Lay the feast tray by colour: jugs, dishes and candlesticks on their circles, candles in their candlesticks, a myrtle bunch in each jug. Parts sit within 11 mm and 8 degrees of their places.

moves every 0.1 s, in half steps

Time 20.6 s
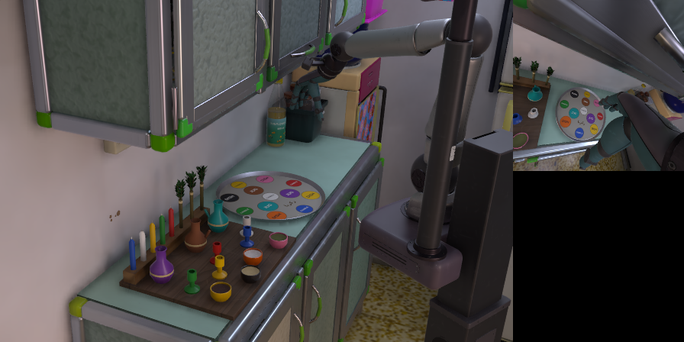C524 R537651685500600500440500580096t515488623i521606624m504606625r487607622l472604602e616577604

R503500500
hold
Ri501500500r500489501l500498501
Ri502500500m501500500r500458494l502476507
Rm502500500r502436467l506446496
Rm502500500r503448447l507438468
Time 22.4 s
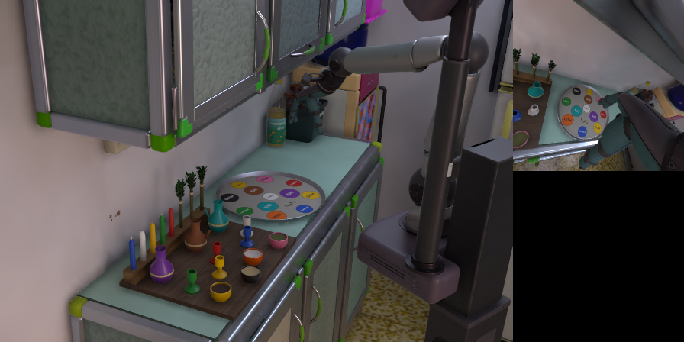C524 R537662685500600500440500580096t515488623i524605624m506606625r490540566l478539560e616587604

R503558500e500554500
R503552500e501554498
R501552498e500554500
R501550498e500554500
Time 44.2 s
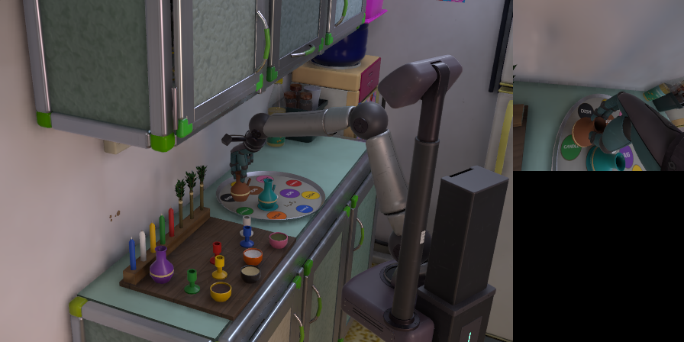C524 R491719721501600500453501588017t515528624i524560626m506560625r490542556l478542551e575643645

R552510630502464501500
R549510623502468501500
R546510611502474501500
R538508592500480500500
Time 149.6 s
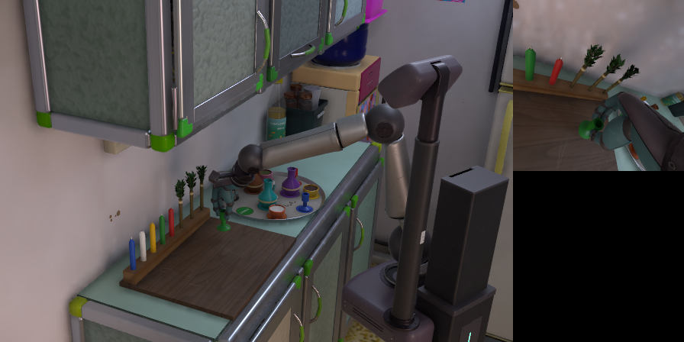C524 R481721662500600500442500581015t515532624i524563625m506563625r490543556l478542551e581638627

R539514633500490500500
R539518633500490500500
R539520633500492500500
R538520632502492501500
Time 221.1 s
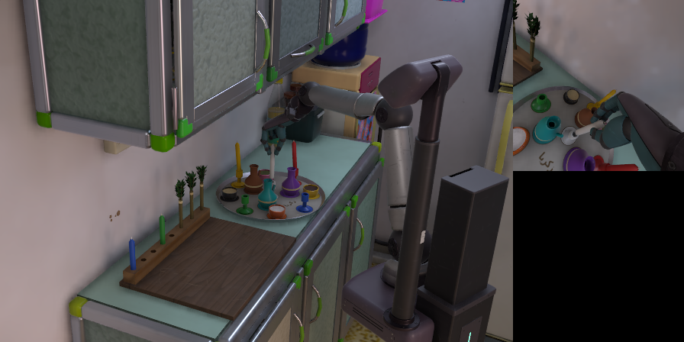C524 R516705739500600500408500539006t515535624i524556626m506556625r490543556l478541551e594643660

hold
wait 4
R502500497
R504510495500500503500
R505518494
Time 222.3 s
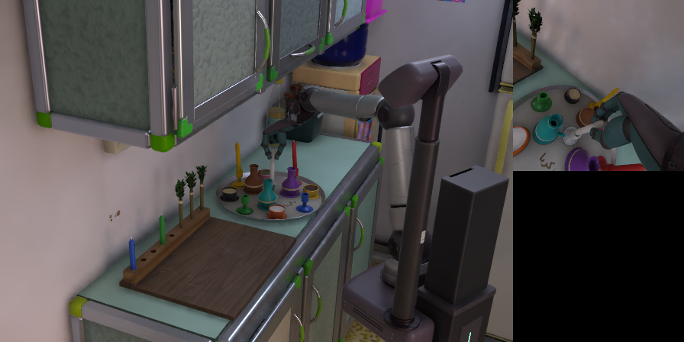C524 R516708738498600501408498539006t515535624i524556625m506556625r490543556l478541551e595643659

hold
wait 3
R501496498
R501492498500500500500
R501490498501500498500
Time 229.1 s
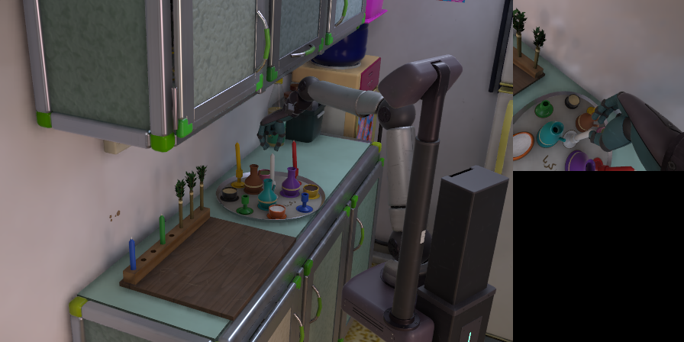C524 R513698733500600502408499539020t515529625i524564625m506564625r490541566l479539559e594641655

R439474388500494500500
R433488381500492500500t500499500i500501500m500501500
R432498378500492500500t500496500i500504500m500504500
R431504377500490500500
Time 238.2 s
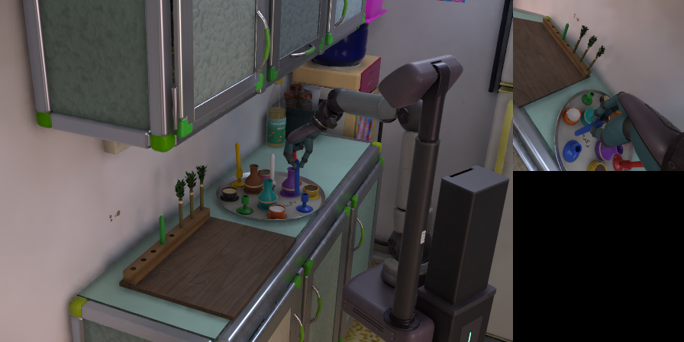C524 R537703712500600500400500505005t516539624i524557625m506560625r490543556l478542551e603635637

R555506550
R537504534
R523502520
hold
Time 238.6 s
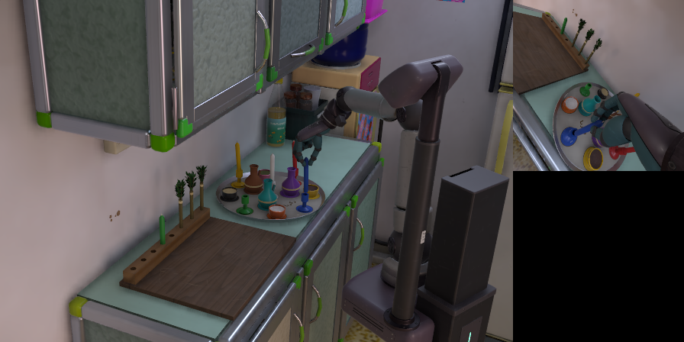C524 R543704718500600500400500505005t516539624i524557625m506560625r490543556l478542551e604636640

R506500502
hold
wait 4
R501498496
R502500491502500507500
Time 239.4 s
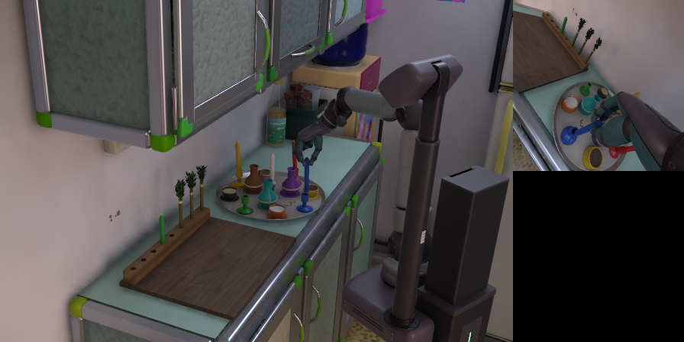C524 R543704718500600500400500505005t516539624i524557625m506560625r490543556l478542551e604636641

R501502486503500510500
R503506487
R502508491502500504500
R502512497
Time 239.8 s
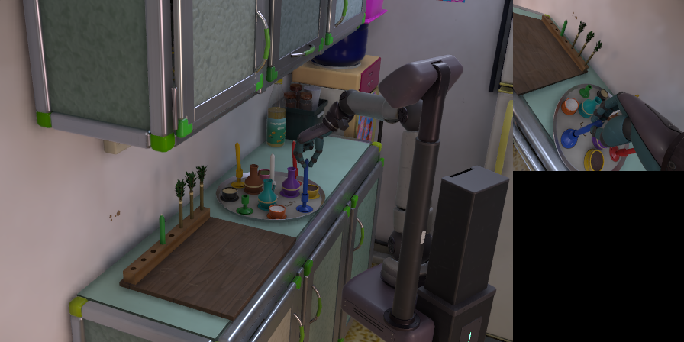C524 R543705717496600501400496505005t516539624i524557625m506560625r490543556l478542551e604635638

R503514500
R503512500
hold
hold
R501502498
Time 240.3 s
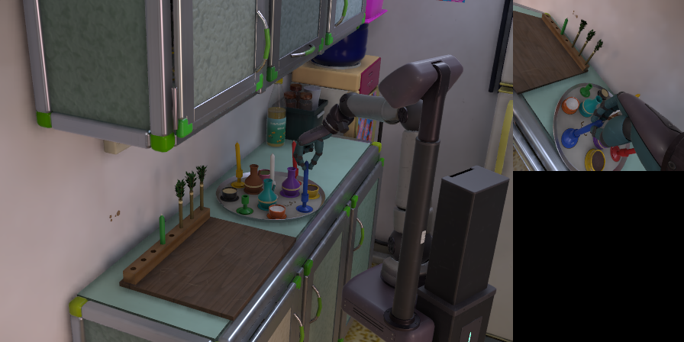C524 R543707717496600501400496505005t516539624i524557625m506560625r490543556l478542551e604635639

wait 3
R501496498
R501490498
R502488497502500501500
R502488497503500502500
R504494498
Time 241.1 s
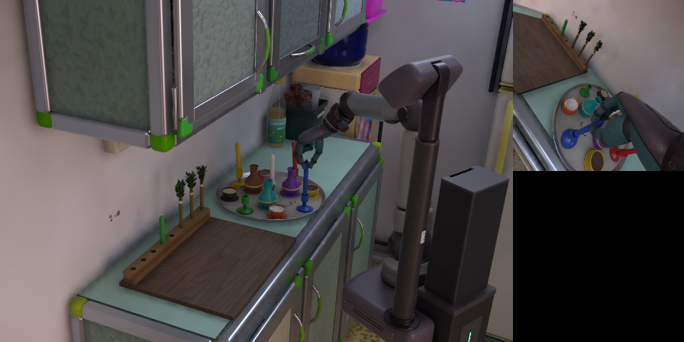C524 R543706716495600502400495505005t516539624i524557625m506560625r490543556l478542551e604635638

R503500500
R503508500
R501512498
R501512498
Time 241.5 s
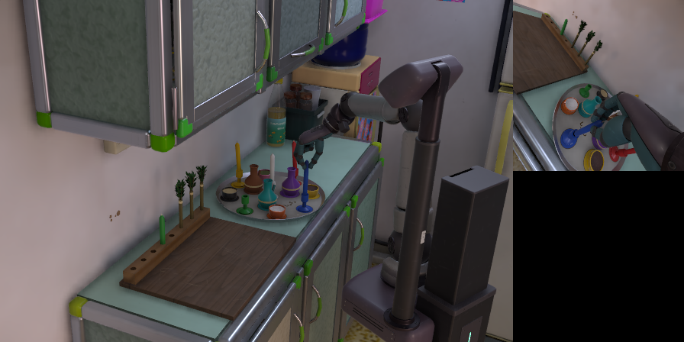C524 R543706716495600503400495505005t516539624i524557625m506560625r490543556l478542551e604635638

R501506498
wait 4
R501496498
R501490498
R501488498
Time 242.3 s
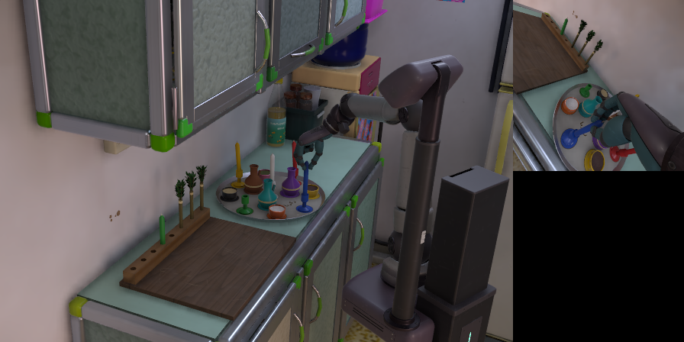C524 R543707716495600503400495505005t516539624i524557625m506560625r490543556l478542551e604635638

R503488500499500502500
R503494500
R503500500
R501508498
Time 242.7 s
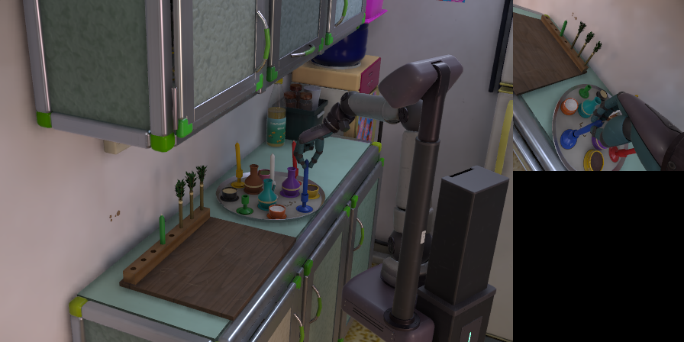C524 R543706717494600502400494505005t516539624i524557625m506560625r490543556l478542551e604635638

R501512498
R501510498
hold
hold
hold
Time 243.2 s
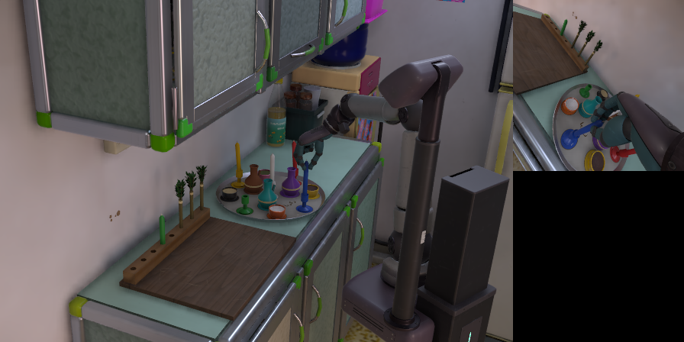C524 R543707716494600502400494505005t516539624i524557625m506560625r490543556l478542551e604635638

hold
hold
R501496498
R501490498
R501488498
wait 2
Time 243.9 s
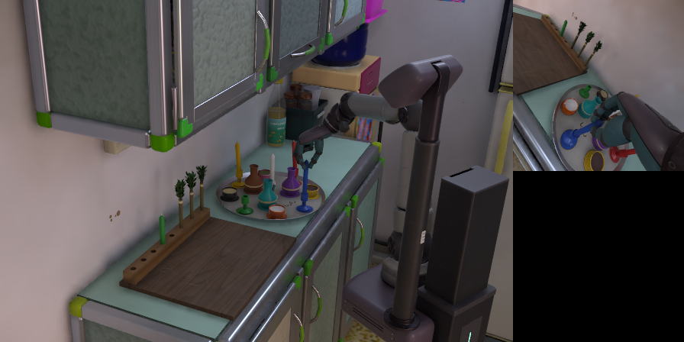C524 R543706716495600502400494505005t516539624i524558625m506560625r490543556l478542551e604635638

R503498500
R503506500
R503510500
R501510498
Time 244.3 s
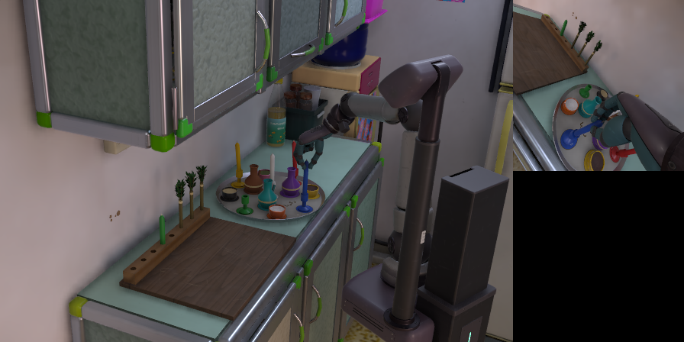C524 R543707717495600502400494505005t516539624i524558625m506560625r490543556l478542551e604635638

hold
hold
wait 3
R501496498
R501490498
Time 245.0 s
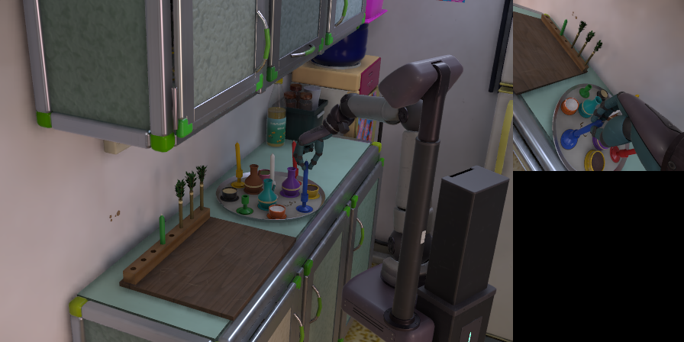C524 R543707716494600502400494505005t516539624i524558625m506560625r490543556l478542551e604635638

R501488498
R501488498502500501500
R501494498
R501500498
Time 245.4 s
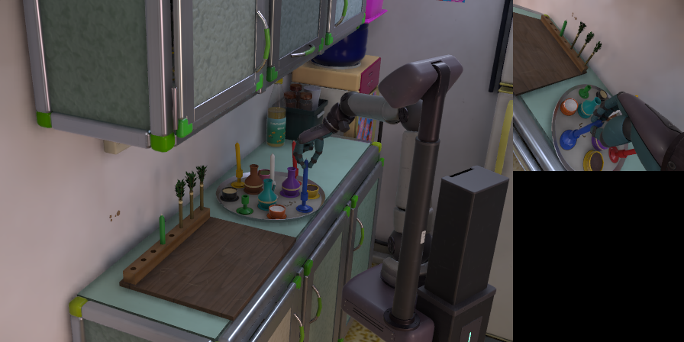C524 R543706716494600502400494505005t516539624i524558625m506560625r490543556l478542551e604635638

R503506500
R503510500
R503508500
R501504498
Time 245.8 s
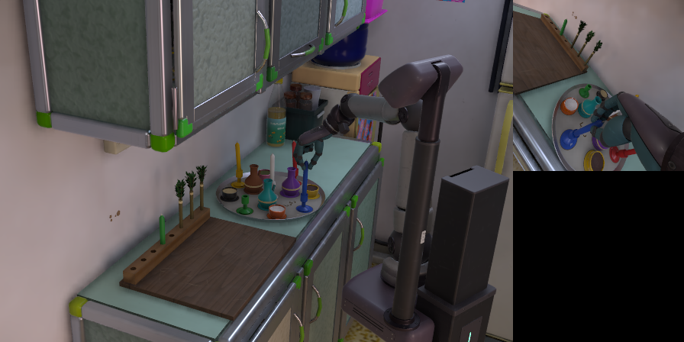C524 R543707717494600503400494505005t516539624i524557625m506560625r490543556l478542551e604635638

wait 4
R501496498
R501490498
R501488498
R498488499501500498500
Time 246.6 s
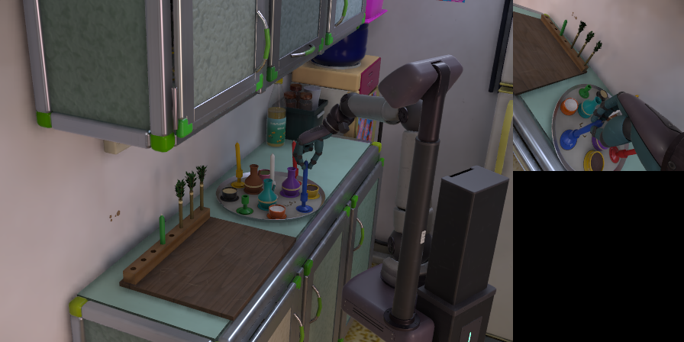C524 R543706717494600502400494505005t516539624i524558625m506560625r490543556l478542551e604635638

hold
R500500500
R503506500
R503512500
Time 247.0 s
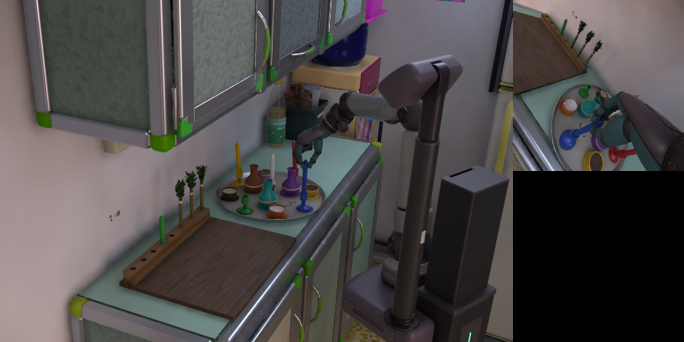C524 R542706717495600503400495505005t516539624i524558625m506560625r490543556l478542551e604635638

hold
hold
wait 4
R501496498
R501490498
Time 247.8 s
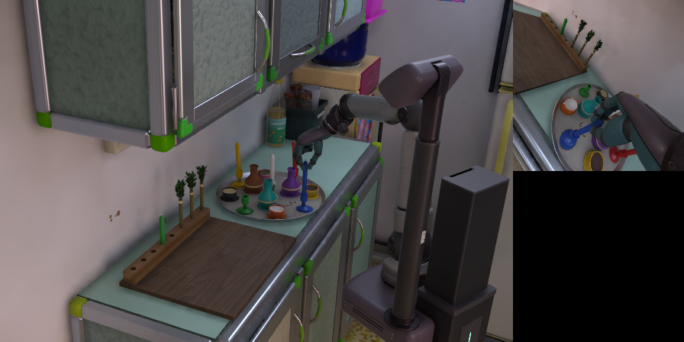C524 R542707717495600503400495505005t516539624i524557625m506560625r490543556l478542551e604635638

R502488501499500502500
R503488502
R503494502
R504500501
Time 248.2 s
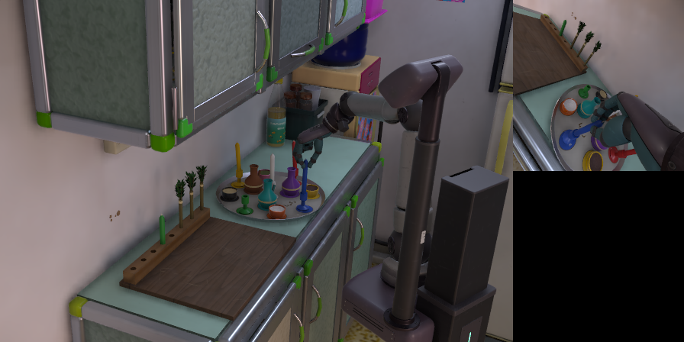C524 R543706717494600502400494505005t516539624i524558625m506560625r490543556l478542551e604635638

R503506500
R501510498
R501508498
hold
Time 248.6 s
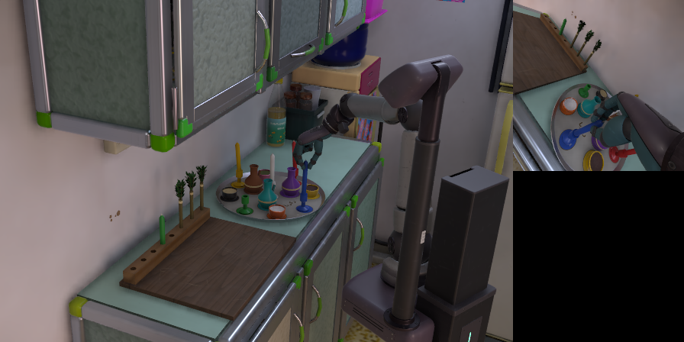C524 R543707717494600502400494505005t516539624i524557625m506560625r490543556l478542551e604635639

R502502497498500499500
hold
R501502498
hold
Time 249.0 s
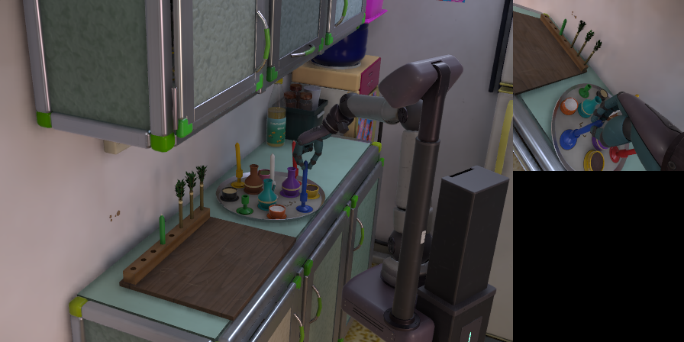C524 R543707717494600502400494505005t516539624i524557625m506560625r490543556l478542551e604635639

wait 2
R501506498
R500508500
R500506500
R501504498t500509497i499496499m500495498
R501502498t500502499i500499499m500498499
Rt500499500i500501500m500501500
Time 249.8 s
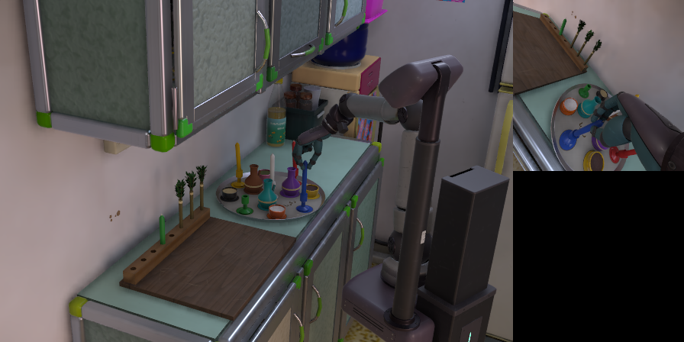C524 R542707717494600502400494505005t516538624i524558625m506560625r490543556l478542551e604635639

Rt500497500i500503500m500503500
hold
hold
R503498500
